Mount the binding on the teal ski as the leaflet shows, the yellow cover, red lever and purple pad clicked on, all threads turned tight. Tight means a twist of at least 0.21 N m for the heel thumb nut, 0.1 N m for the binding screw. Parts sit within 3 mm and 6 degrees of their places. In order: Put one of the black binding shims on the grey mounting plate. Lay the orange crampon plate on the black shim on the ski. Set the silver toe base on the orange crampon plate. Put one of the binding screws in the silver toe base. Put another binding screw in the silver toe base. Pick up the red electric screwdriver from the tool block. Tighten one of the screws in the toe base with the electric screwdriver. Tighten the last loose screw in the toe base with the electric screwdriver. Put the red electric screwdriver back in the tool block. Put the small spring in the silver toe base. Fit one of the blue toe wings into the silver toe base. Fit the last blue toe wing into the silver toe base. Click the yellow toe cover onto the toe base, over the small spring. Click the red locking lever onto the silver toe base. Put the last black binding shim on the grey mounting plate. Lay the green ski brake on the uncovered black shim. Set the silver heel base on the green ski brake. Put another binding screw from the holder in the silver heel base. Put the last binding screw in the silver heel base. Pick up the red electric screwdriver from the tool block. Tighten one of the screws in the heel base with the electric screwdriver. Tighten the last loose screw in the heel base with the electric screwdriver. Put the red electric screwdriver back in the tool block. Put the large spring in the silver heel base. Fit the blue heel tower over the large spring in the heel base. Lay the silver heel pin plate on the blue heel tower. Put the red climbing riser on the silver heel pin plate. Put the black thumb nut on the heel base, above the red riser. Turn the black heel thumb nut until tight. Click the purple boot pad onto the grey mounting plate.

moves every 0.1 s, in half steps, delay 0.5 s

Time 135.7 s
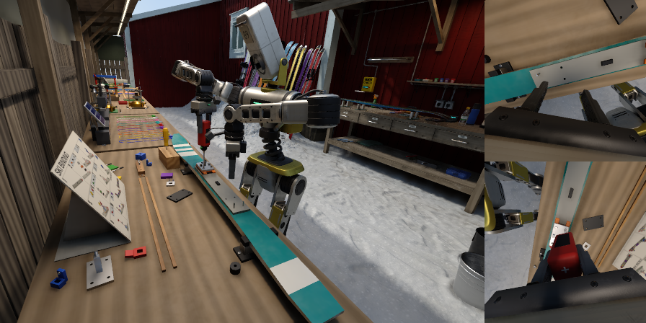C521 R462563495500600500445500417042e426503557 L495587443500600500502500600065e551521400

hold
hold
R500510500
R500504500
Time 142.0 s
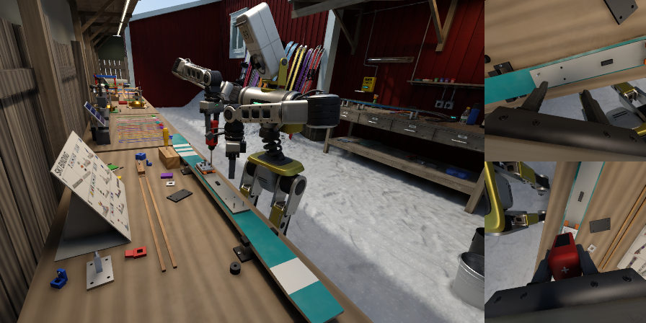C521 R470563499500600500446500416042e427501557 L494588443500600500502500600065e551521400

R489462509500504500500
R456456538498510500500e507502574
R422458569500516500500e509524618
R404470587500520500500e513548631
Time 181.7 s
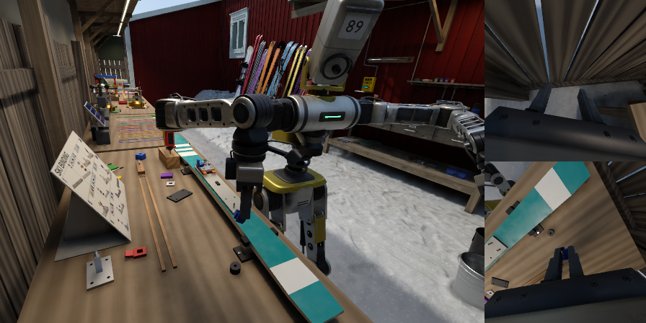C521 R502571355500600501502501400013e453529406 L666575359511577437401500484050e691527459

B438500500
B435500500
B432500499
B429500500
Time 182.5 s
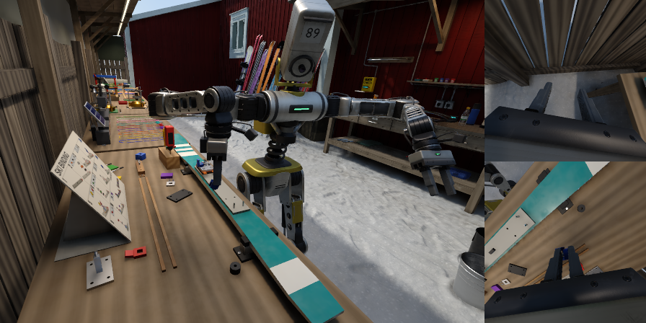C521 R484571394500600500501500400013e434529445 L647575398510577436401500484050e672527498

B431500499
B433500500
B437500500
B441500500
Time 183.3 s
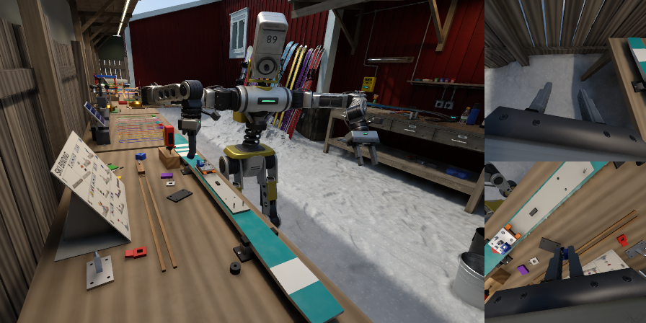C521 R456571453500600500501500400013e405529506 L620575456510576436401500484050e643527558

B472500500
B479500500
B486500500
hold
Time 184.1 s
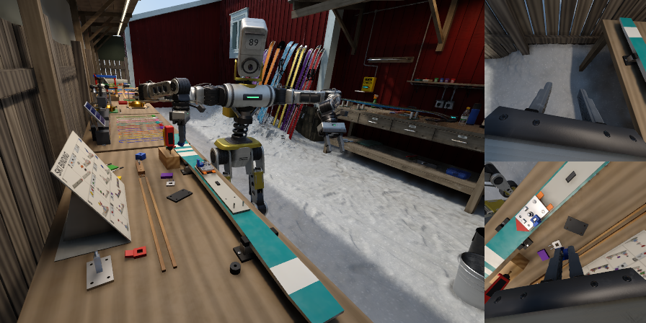C521 R441571482500600500501500400013e392529533 L605575485510576436401500484050e631527585

B495500500
B494500500
B494500500
B494500500
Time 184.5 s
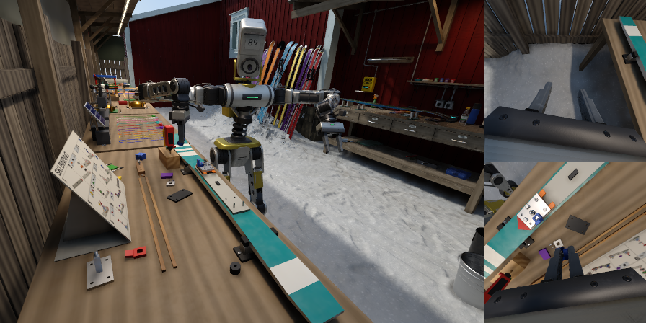C521 R441571483500600500501500400013e392529535 L605575486510577436401500484050e630527587

B493500500
B492500500
B491500500
B491500500
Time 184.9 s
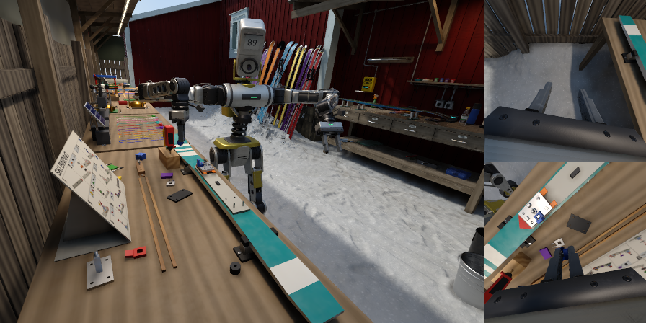C521 R440571486500600500501500400013e391529537 L604575489510576436401500484050e629527589

B490500500
B490500500
B490500500
B489500500
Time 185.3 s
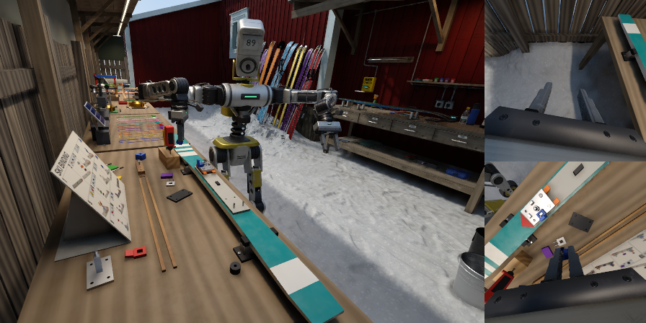C521 R438571489500600500501500400013e389529540 L602575491510576436401500484050e627527592

B489500500
B489500500
B489500500
B489500500
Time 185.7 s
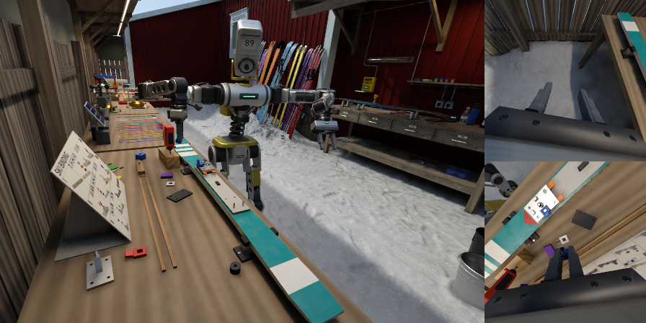C521 R437571492500600500501500400013e388529543 L601575495510576436401500484050e626527595

B490500500
B490500500
B490500500
B490500500
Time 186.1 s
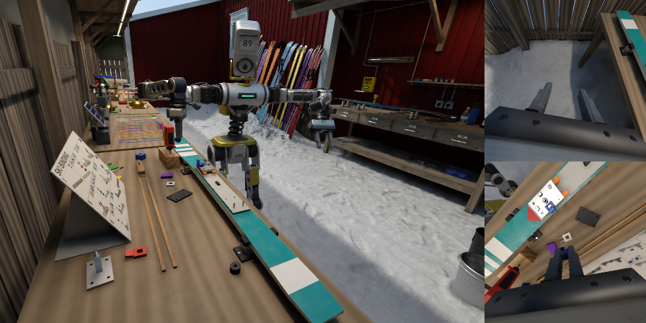C521 R435571497500600500501500400013e385529548 L599575499510576436401500484050e624527600

B491500500
B491500500
B492500500
B493500500
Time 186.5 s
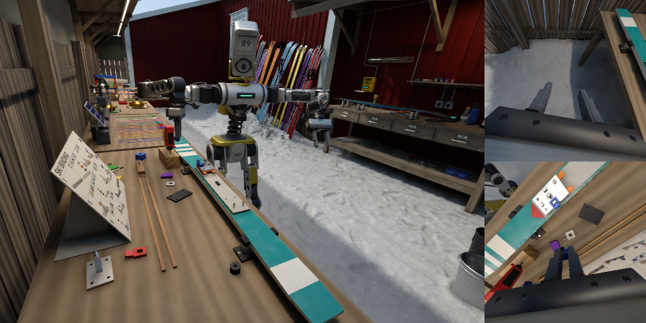C521 R433571501500600500501500400013e383529552 L597575503510577436401500484050e622527604

B493500499
B494500499
B495500500
B496500501
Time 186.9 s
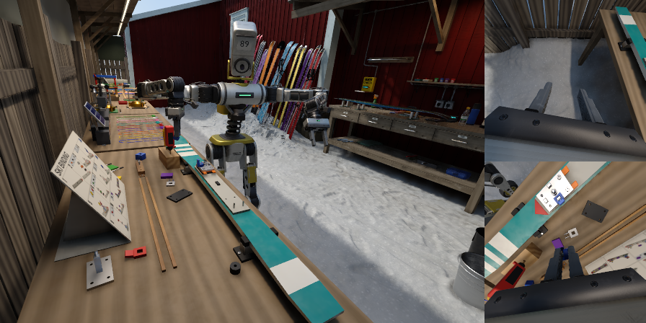C521 R431571504500600500501500400013e382529555 L595575507510576436401500484050e620527607

B497500500
B498500500
hold
hold
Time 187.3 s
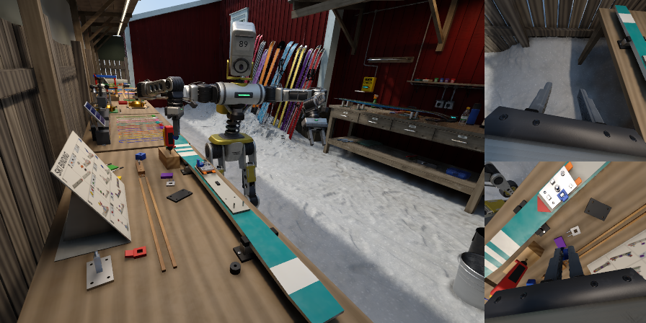C521 R430571507500600500501500400013e381529558 L594575509510576436401500485050e619527609

hold
hold
hold
hold
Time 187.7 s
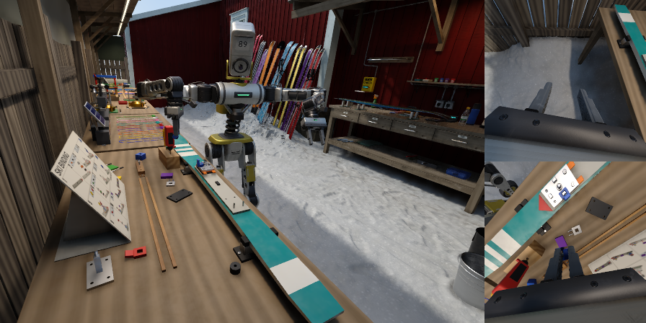C521 R429571508500600500501500400013e380529559 L593575511510576436401500484050e619527611

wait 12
R506498499500494498500
R512498500500486498500
R524504499501474496500
R536512499501462492500
R546520500503448490500
R553524501504438487500
R553526501506430487500
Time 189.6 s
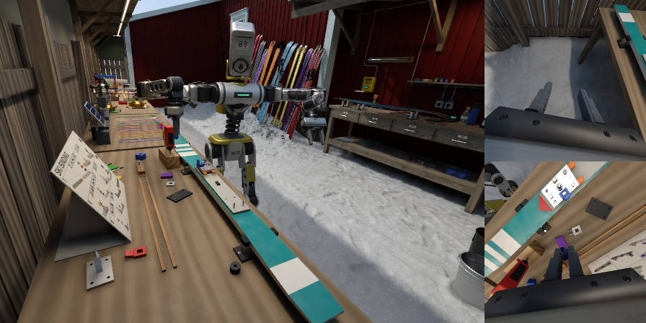C521 R430571508500600500502500400013e380529559 L593575511510576436401500484050e619527611

R551526502508428487500
R549526504511426489500
R547528504511426489500
R545528504513426490500
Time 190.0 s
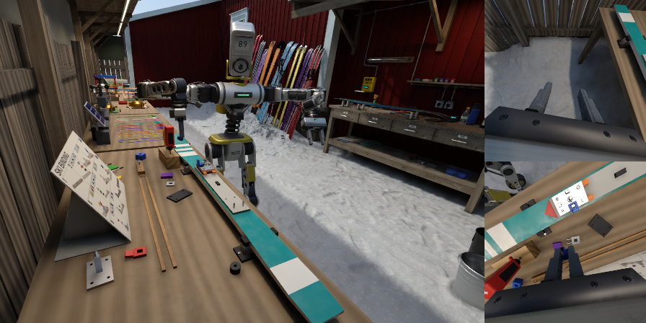C521 R437573508505600502529500404013e382530555 L593575511510576436401500484050e619527611

R543528503513428494500
R543528503514428496500e553512445
R543530503516426498500e558510446
R540530501514428500500
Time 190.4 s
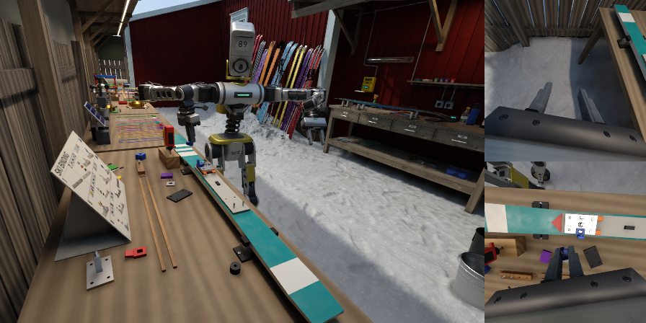C521 R448579508511599513574501432013e387531547 L593575511510576436401500484050e619526611

R538532501514432500500
R533530502512442502500
R526526501508454503500
R518520500504470501500
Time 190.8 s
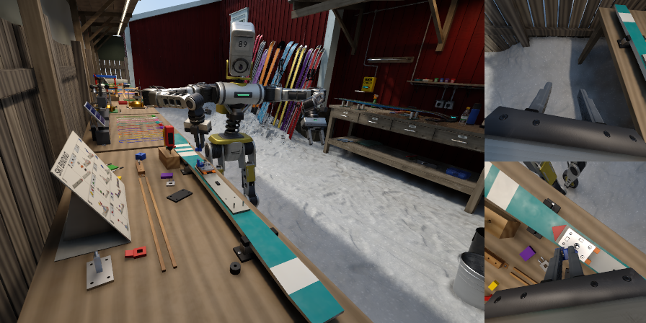C521 R457585509505596527598501480013e396535536 L593575511510576436401500484050e619526611

R510514499502482502500
R504506499502492500500
R502502500500496500500
hold
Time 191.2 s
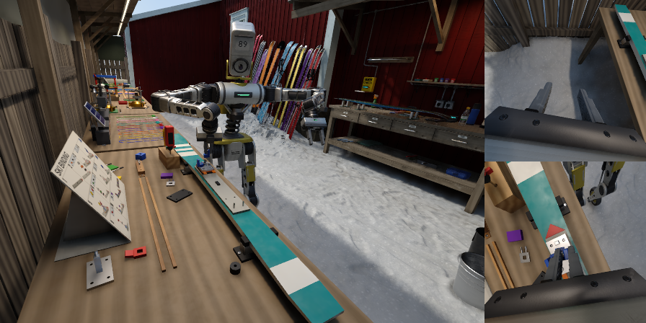C521 R466592509487592537594500533013e412539525 L593575511510577436401500484050e619526611

R500500500500500500500
hold
R500506500
R500514502
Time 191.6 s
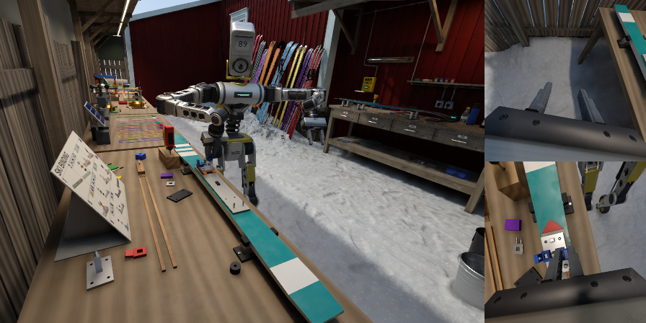C521 R468595509482591536590500545013e415540523 L593575511510576436401500484050e619526611

R500518502
R500518500
R500520500
R500520500
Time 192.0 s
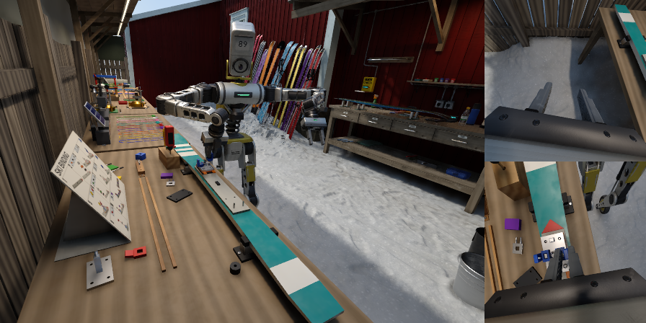C521 R468595509481591536589500545013e415540523 L593575511510576436401500484050e619526611

R500514500
R500506500
hold
hold
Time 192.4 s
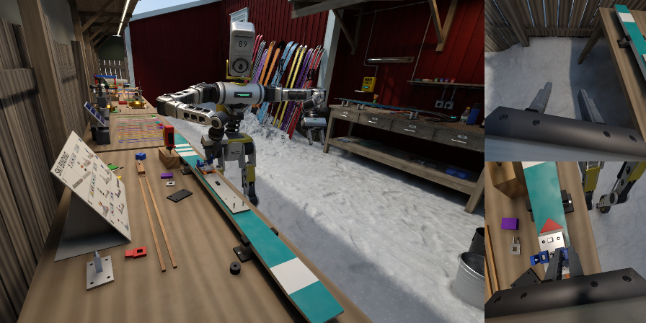C521 R468599509482591536589500545013e415542523 L593575511510576436401500484050e619526611

R500502500500500500510
R500502500500500500508
hold
hold
R500496500
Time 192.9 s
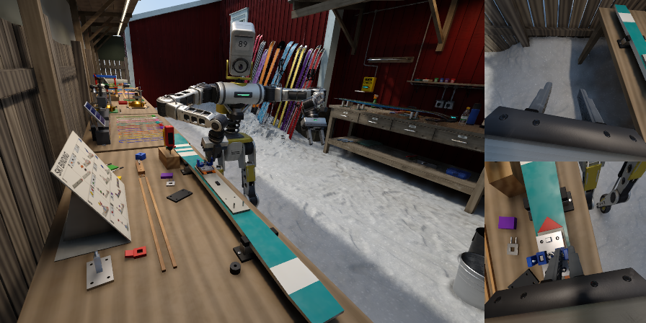C521 R468601509481591536589500545013e416542523 L593575511510576436401500484050e619526611

R500490500
R500482500
R500470500
R498456500500514500500
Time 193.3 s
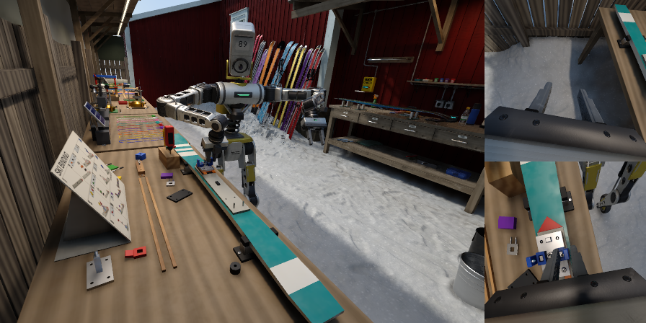C521 R468601509481591536589500545021e416542523 L593575511510576436401500484050e619526611

R494440501500540500500
R482436500500562500500
R466442500500572500500
R452458500502574500517
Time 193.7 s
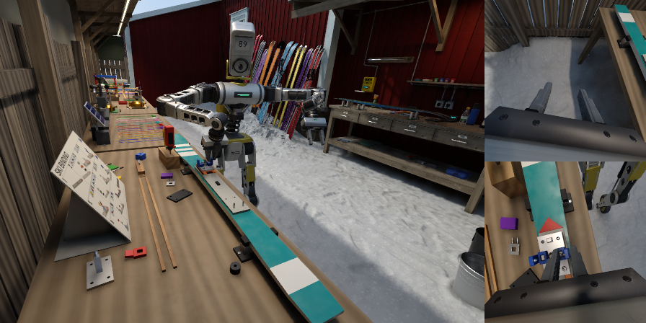C521 R468597509481591536589500545021e415541523 L593575511510576436401500484050e619526611

R443476497502574500500
R439490496500574500500
R441500496500574500500
R443504495500576500500
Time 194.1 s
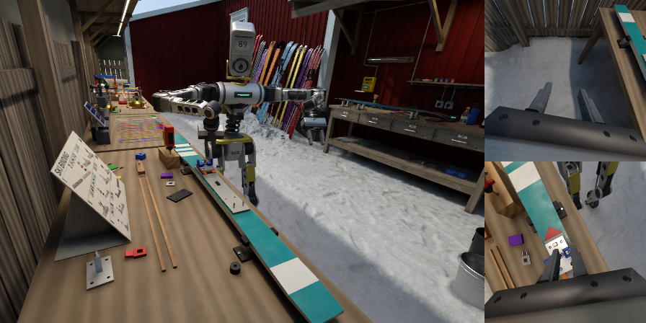C521 R466586509494591540599500514021e410538526 L593575511510576436401500484050e619526611

R443508493500576500500
R443512493500574500500
R443514493500574500500
R444516491500574500500e463482571
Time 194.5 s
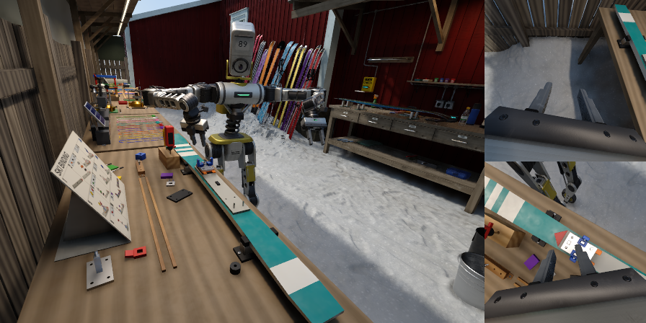C521 R454581509516591537591500460038e395534537 L593575511510576436401500484050e619526611

R444516491500574500500e470488568
R444518489500574500500
R444518489500574500500
R444520491500576500500
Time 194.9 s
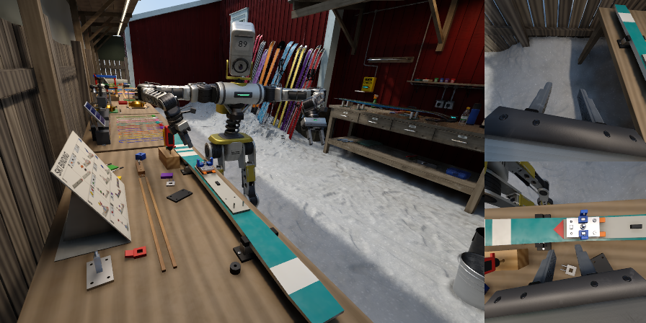C521 R440584507535591520550500413038e381530557 L593575511510576436401500484050e619526611

R442520491500576500500
R442520491500574500500e492484551
R442522491500574500500e495488543
R440522492500574500500e497488539
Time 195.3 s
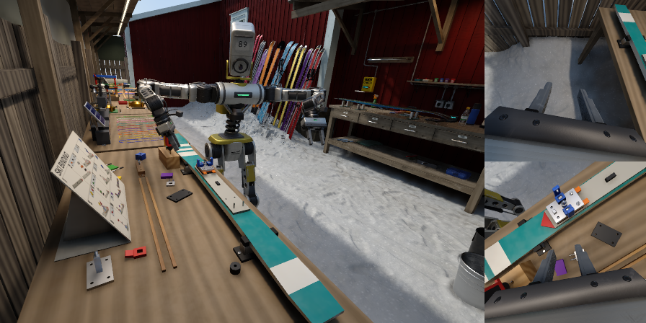C521 R429587505541591502504500400038e377528568 L593575511510576436401500484050e619527611

R439522494500576500500
R439522494500576502500
R439524494500576502500
R437524494500576500500
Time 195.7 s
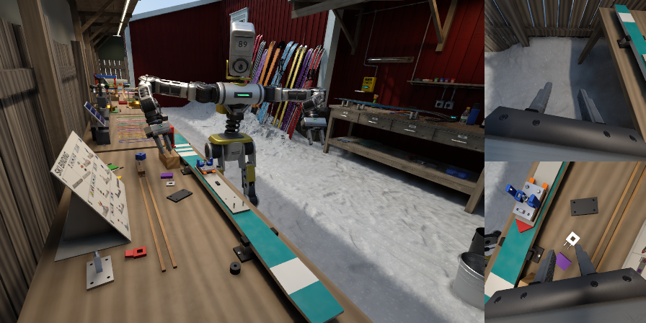C521 R417591504536591480450500413038e375523580 L593575511510576436401500484050e619527611

R435524496500576500500e502492498
R433524499500576500500e499502496
R435526498500576500500e499508490
R433528499500576500500
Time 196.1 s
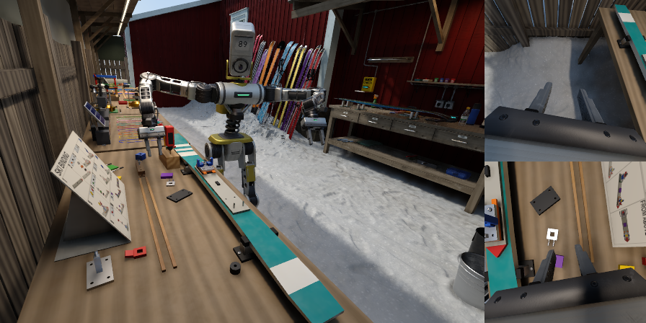C521 R404596502519591464412500453038e375520586 L593575511510576436401500484050e619526611

R432528501500576500500
R432528503500576500500
R430528503500576500500
R430528503500574500500
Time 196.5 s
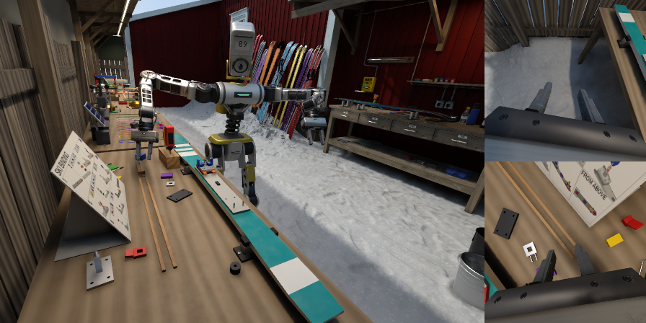C521 R388602502494591460401500514038e375518585 L593575511510576436401500484050e619526611

R432526503500572500500
R438524504500564500500
R446518505500552500500
R458512503500538500500
